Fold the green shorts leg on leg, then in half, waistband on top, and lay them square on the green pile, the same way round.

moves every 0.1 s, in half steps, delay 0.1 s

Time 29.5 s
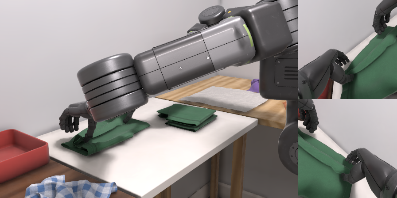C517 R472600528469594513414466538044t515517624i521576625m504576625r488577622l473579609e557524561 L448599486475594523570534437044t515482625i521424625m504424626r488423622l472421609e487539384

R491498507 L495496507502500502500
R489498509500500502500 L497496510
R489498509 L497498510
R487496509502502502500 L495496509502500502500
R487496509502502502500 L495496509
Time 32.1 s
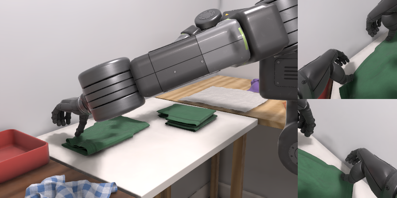C517 R456598537464592517417460539047t515516624i521578625m504578625r488578622l472580609e554526556 L439598496471592527567540438046t515483625i521423625m504422626r488422622l472420609e485542392

R504480500496500496500t500485500i500515500m500515500r500515500l500511498 L502478498496504496500t500516500i500485500m500485500r500485500l500486497e492472499
R506476501498500496500 L502476498496504496500l500491497e492470499
R506474501498500496500l500505498 L502476498494504497500e492470501
R506476499497500494500 L502476496494510497500
R508476499497500494500l499505498 L502476496492516497500l500501501
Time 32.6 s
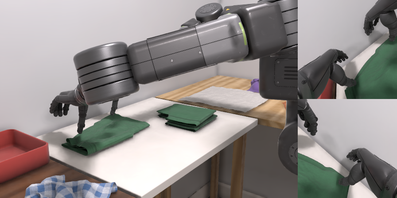C517 R457593537468594515415465540080t515500624i521594625m504594625r487595622l473592608e554521557 L440592495475594524566535433080t515501625i521406626m504406626r488406622l472405607e483535392

R510474499497500494500e504472504 L503476494490522497500
R512472499497500494500e502470502 L505476493490528497500l500500501
R514474498497498494500 L505476491490530497500l500499500
R516474498497498494500 L507476489490530497500
R516476498497498494500 L508478487490528497500
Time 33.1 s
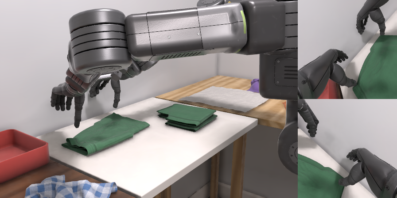C517 R459587536474596512413471540080t515499624i521594625m504594625r487595622l473593608e555514558 L441587493483596521549527417080t515501625i521406626m504406626r488405622l472405607e482521391

R516476498 L508478487492524499500
R518480498498500496500 L508480487492522499500e501452510
R520478498497500494500 L508482485490522497500
R523478497497498494500 L512482483490524497500
R525474497497498494500 L516480480490528497500
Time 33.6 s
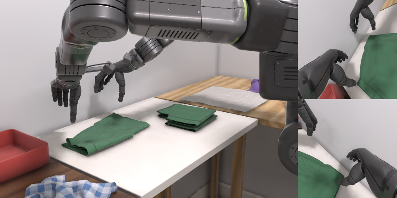C517 R464581535478597509411477540080t515499624i521594625m504594625r487595622l473593608e557509561 L442582489489598517529519406080t515501625i521406626m504406626r488405622l472405607e481507393

R531478496497498494500 L517480476490530497500
R531476496497498494500 L517480476490530497500
R533478496499498494500 L517482476490530499500
R533478496499500494500 L517482474490530499500
R535480496497500494500 L517482472490528497500e503498494
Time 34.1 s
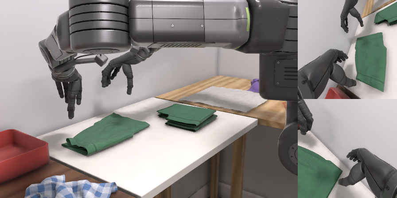C517 R472576534484598507410482539080t515499624i521594625m504594625r487595622l473593608e562503564 L446577482495599510503510401080t515501625i521406626m504406626r488405622l472405607e482513387

R535480496497498494500 L517484472492526497500e503494494
R533482496497498494500 L517486474492524499500
R533486496 L517490474490522499500
R531484496498500496500 L515488476492520497500
R530486498499498494500 L515490478494518497500
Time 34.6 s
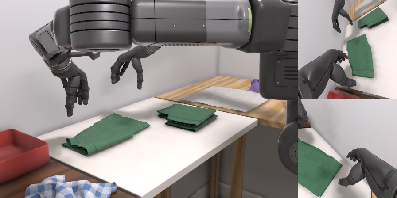C517 R480571532489599505409488539080t515499624i521594625m504594625r487595622l473593608e566498567 L450574474498600503480503402080t515501625i521406626m504406626r488405622l472405607e483512385

R527486497498498496500 L514492480494516499500
R516492498498500498500 L510494487496510500500
L504494496498504500500
hold
R502498500
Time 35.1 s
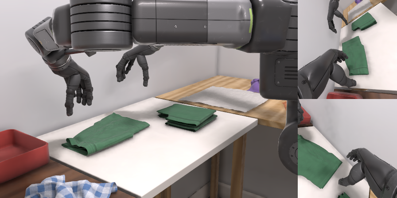C517 R484569532491600503408491538080t515499624i521594625m504594625r487595622l473593608e569496569 L452573470499600500470500404080t515501625i521406626m504406626r488405622l472405607e483512384

hold
hold
R502498500496504502500
R500498498492508501500e498498498
R496498498488514503500
R494498497483518504500e496502498
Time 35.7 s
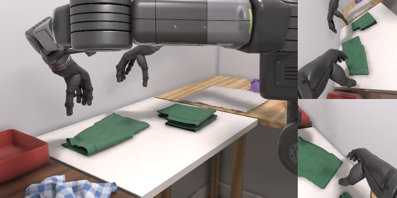C517 R484570531491600500410492542080t515499624i521594625m504594625r487595622l473593608e569496569 L452573470499600500471500404080t515501625i521406626m504406626r488405622l472405607e483512384

R493498495479522504500
R493498495475526505500e494506497
R491498493471532505500e494506497
R489498495469536504500e493506493
R485500494465540506500e492512497
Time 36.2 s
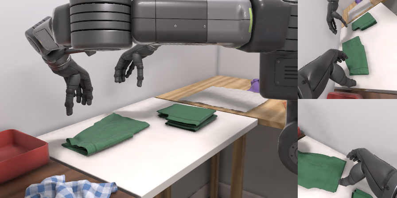C517 R481569529484597480423501564080t515499624i521594625m504594625r487595622l473593608e568497568 L452573470499600500471500404080t515501625i521406626m504406626r488405622l472405607e483512384

R483498494461544506500e492512497
R483496494459550505500e492512497
R482496496457554507500e491510495
R482498498455556507500e492514497
R480494500453560505500e491512495
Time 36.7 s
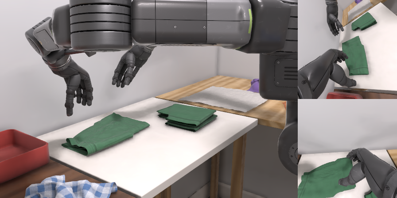C517 R475569526464583457458527587080t515499624i521594625m504594625r487595622l473593608e566500567 L452573470499600500471500404080t515501625i521406626m504406626r488405622l472405607e483512384

R480496502451564502500e491514495
R479498504449568504500e492518497
R481500506447572502500e491516495
R483500506448572500500e493514495
R485502508446574500500e491518495
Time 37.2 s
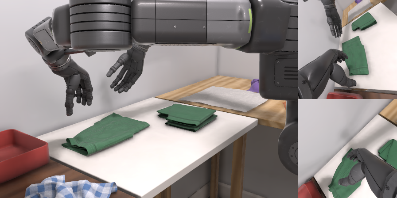C517 R467568527434560456511566574080t515499624i521594625m504594625r487595622l473593608e563504566 L452573470499600500471500404080t515501625i521406626m504406626r488405622l472405607e483512384

R489506509446576498500e491520495
R491508509446580496500e489520493
R493506509448580494500e491518493
R497512508447580492500e489520493
R500512504447578490500e491518493
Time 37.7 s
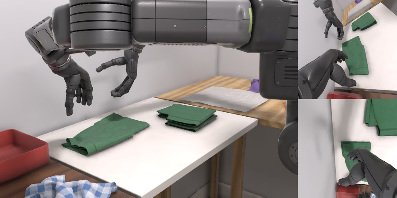C517 R463570530413548487547588511080t515499624i521594625m504594625r487595622l473593608e561508564 L452573470499600500471500404080t515501625i521406626m504406626r488405622l472405607e483512384

R504514502447578488500e489520493
R504512498449578486500e493518493
R506516497451578484500
R509512493452574482500
R509512489452572480500
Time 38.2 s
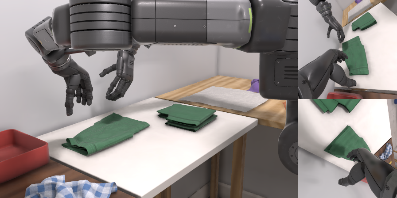C517 R464575531425562523538569438080t515499624i521594625m504594625r487595622l473593608e559513563 L452573470499600500471500404080t515501625i521406626m504406626r488405622l472405607e483512384

R510510487454570479500
R510510485458566479500
R508508483460562479500
R508504481460558479500
R506502483464554478500
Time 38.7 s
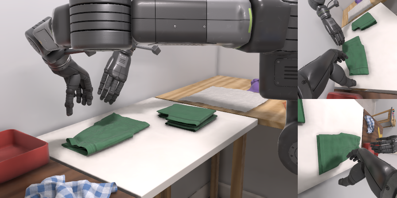C517 R467579528457585530497532405080t515499624i521594625m504594625r487595622l473593608e557517561 L452573470499600500471500404080t515501625i521406626m504406626r488405622l472405607e483512384

R506502483466550478500
R506500483468546480500
R504498484472542481500
R504496486476536483500
R502496486478532485500
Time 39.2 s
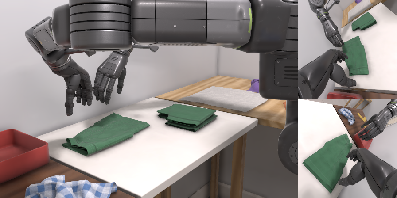C517 R468580522486598515459509409080t515499624i521594625m504594625r487595622l473593608e556520560 L452573470499600500471500404080t515501625i521406626m504406626r488405622l472405607e483512384

R501496488480526486500
R501496490483522488500
R503496492489516491500
R502496496493512495500
R502496498494508497500
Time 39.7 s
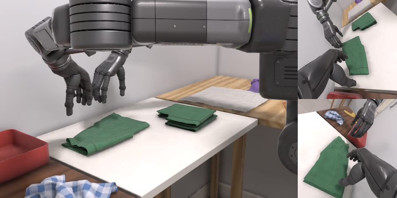C517 R469579519499600502441501419080t515499624i521594625m504594625r487595622l473593608e555521559 L452573470499600500471500404080t515501625i521406626m504406626r488405622l472405607e483512384

hold
hold
R498500498 L511502509500502500500
R495502493 L522506519500506500500
R493504491 L529508524500508500500
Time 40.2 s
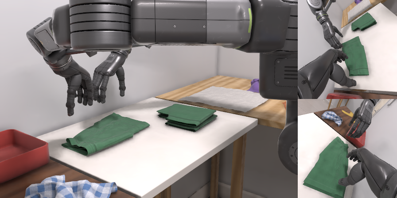C517 R468580518500600500439500420080t515499624i521594625m504594625r487595622l473593608e555522559 L453574471500600500470500405080t515501625i521406626m504406626r488405622l472405607e483512384

R491506491 L533508528500510500500
R489508489 L537512530500512500500
R489508489 L538514533500512500500e493504525
R489510489500500502500 L538516533500512500500e493504527
R489514489 L538518533502514498500e493508529
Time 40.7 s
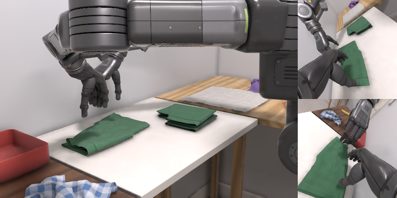C517 R465582515500600500439500420080t515499624i521594625m504594625r487595622l473593608e552523555 L462577479500600500460500408080t515501625i521406626m504406626r488405622l472405607e482514389

R489516491498502502500 L538522533500516498500
R489516489 L536524532500516500500
R491516493 L533524530502516500500
R493518491 L529524528502514500500
R495520493 L526526523500514500500
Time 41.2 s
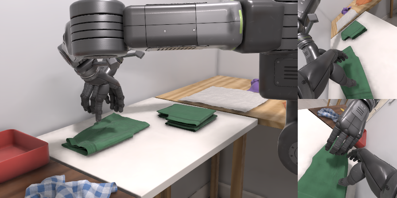C517 R461587513499600499439499421080t515499624i521594625m504594625r487595622l473593608e549527550 L471584488501600501447501415080t515501625i521406626m504406626r488405622l472405607e480517397

R495520493 L522526523500512500500
R496522496 L518528520
R496522496 L516530518500504500500
R496522496 L515530514500504500500e500514520
R498522496500502502500 L513528514502504500500e500512520
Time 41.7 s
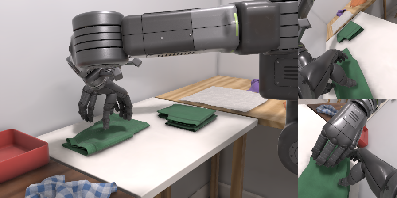C517 R459594511499600499439499421080t515499624i521594625m504594625r487595622l473593608e547531545 L476592493501600501441501420080t515501625i521406626m504406626r488405622l472405607e480522404

R500522498 L511526509
R500518500 L509524507500502500500
R502514498 L505520505500502500500
R502512498 L504514504500502500500
L504508502
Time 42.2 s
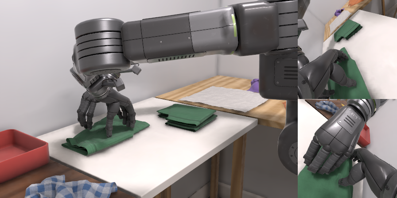C517 R458599510499600499438498421080t515499624i521594625m504594625r487595622l473593608e547534542 L477599495502600502439502421080t515501625i521406626m504406626r488405622l472405607e480526407

R504500500
hold
hold
hold
R502500500 L502500500
R502504500 L502504500
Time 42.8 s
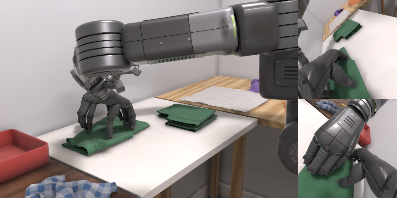C517 R458600510499600499438498421080t515499624i521594625m504594625r487595622l473593608e547535542 L477600495502600501439502421080t515501625i521406626m504406626r488405622l472405607e480527408

R502504500 L504506500
R502504500 L504506500
R504504500 L504506500
R504506498 L502504502
R504506500 L502504502
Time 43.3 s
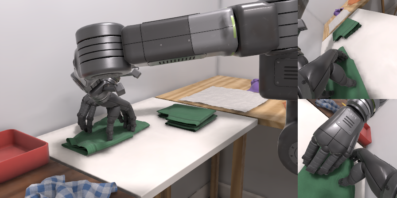C517 R458602510499600499438498421080t515499624i521594625m504594625r487595622l473593608e546536541 L478602495502600501439502421080t515501625i521406626m504406626r488405622l472405607e480528408

R504506500 L502506500
R502504500 L502506500
R502504500 L504506500
R504504500 Lt500499500
R504504500 Lm500499500
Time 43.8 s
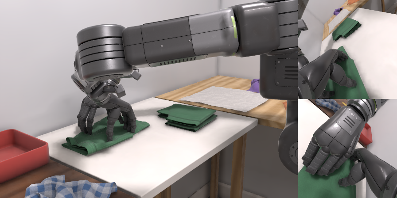C517 R458603510498600499438498421081t515499624i521594625m504594625r487595622l473593608e546537540 L478603495501600502439502421081t515502624i521406626m504406625r488405622l472405607e480529409

R502506502t501501500
L502506498t501498500
Lm500499500
Rt501502500 Lt501497500
hold
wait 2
